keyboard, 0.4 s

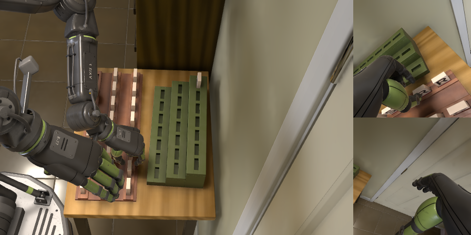R -115 746 368, 0 100 0, 99 0 -13, 96, tips 15 -12 123, 21 106 124, 4 106 125, -13 107 122, -28 104 102. L -59 1162 616, 0 100 0, -100 0 0, 12, tips 15 -28 124, 15 -66 125, 6 -43 74, -10 -40 66, -21 -39 59. Base. Camera 1235, 5 83 55, 100 -6 0

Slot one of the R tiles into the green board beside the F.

L> f2 w1
